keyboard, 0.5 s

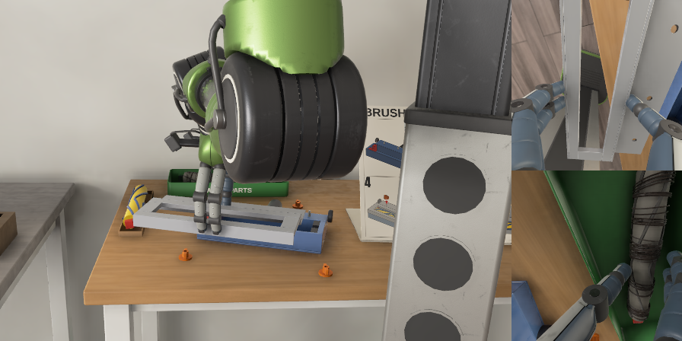R -87 439 1317, 0 100 1, 16 -1 99, 42, tips 0 33 136, 12 92 136, -12 93 137. L -51 325 826, 0 100 0, 22 0 98, 77, tips 0 47 145, 12 -47 147, -12 -47 147. Base. Camera 474, 1 29 96, 100 -3 0

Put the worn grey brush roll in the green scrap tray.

R> d1 r52 q1 L> x14
